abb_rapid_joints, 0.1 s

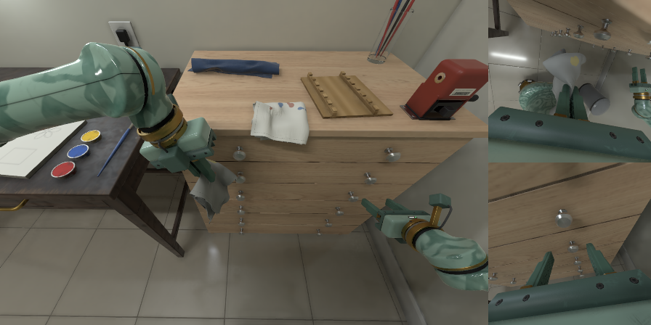R joints 45 86 -69 127 -11 -50 120, 527 -388 617, 84 -1 -55, -1 -100 0, 60. L joints 111 40 -79 121 125 -95 109, 498 76 793, -1 -34 -94, 0 -94 34, 3. Torso joints 78. Base. Head 0 50. Camera 280 0 1097, 64 0 -77, 0 -100 0
T_ROB_R: MoveAbsJ [44.6,86.1,-69.3,126.6,-11.2,-49.9,120.3], vmax, fine, tool0;
T_ROB_R: g_MoveTo 60.4;
T_ROB_L: MoveAbsJ [111.2,40.4,-78.6,121.1,124.9,-95.3,109.1], vmax, fine, tool0;
T_ROB_L: g_MoveTo 3.5;
Set_torso [77.8];
Set_base [0.0,0.0,0.0];
Set_head [0.1,50.1];

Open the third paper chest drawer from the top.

T_ROB_R: MoveAbsJ [43.6,87.7,-68.0,128.5,-12.9,-51.1,122.5], vmax, fine, tool0;
T_ROB_L: MoveAbsJ [114.0,40.9,-78.9,123.3,125.2,-94.8,110.6], vmax, fine, tool0;
T_ROB_L: g_MoveTo 3.7;
Set_torso [56.1];
